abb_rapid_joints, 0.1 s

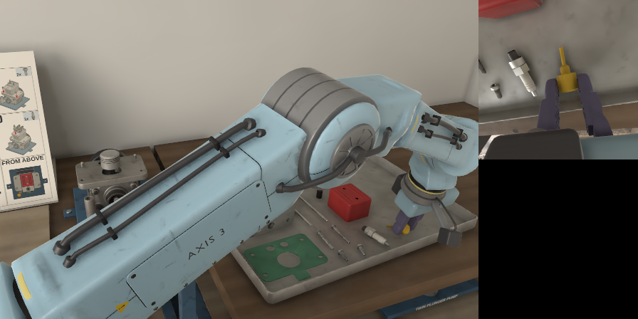R joints 78 62 7 55 -11 72 -104, 283 -656 32, 24 2 -97, 9 -100 0, 20. Torso joints 475. Base. Camera -201 -146 507, 81 -33 -48, -36 -93 3
MoveAbsJ [77.9,61.7,7.0,54.6,-11.3,72.3,-103.9], vmax, fine, tool0;
g_MoveTo 20.2;
Set_torso [475.2];
Set_base [0.0,0.0,0.0];

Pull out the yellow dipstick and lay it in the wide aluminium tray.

MoveAbsJ [76.9,62.2,5.8,54.1,-12.4,72.6,-103.1], vmax, fine, tool0;
g_MoveTo 15.4;
Set_base [0.1,-0.1,0.0];
